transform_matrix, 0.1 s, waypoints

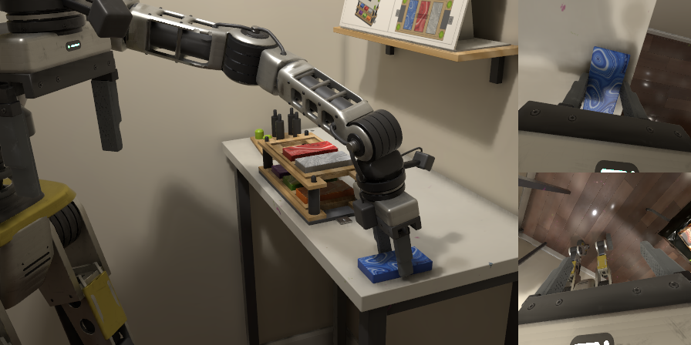R 348 -205 295, 0 0 -100, 0 -100 0, 110. L 603 163 20, 15 12 -98, 63 -78 0, 51. Base. Camera 701 -591 465, -36 86 -37, 93 37 -5
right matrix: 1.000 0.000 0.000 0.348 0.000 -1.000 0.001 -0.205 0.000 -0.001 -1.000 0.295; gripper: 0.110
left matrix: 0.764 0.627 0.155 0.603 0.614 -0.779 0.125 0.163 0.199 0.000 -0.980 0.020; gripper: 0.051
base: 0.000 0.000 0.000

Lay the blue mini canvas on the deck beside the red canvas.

right matrix: 1.000 0.000 0.000 0.348 0.000 -1.000 0.001 -0.204 0.000 -0.001 -1.000 0.295
left matrix: 0.757 0.635 0.153 0.598 0.623 -0.772 0.125 0.169 0.198 0.001 -0.980 0.040; gripper: 0.043
